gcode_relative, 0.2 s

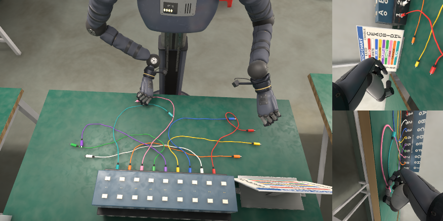R 205 -174 801, 28 -64 -72, 92 38 1, 1, tips 17 36 105, 19 60 107, 7 44 69, -10 40 61, -21 39 55. L 384 409 976, 20 67 -72, -96 28 0, 9, tips 18 -29 106, 18 -64 107, 7 -43 74, -10 -40 66, -21 -39 59. Base. Camera 791 -37 1760, -49 1 -87, -2 100 2

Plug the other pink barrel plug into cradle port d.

T1 G91 G1 X0.0 Y0.0 Z0.0 A0.0 B0.0 C0.0 S0.0
T1 M100 (middle) 0.0 0.0 -1.3
T1 M100 (ring) 0.0 0.0 -1.5
T1 M100 (little) -0.2 -0.2 -0.9
T2 G91 G1 X0.0 Y0.0 Z0.0 A0.0 B0.0 C0.0 S9.9
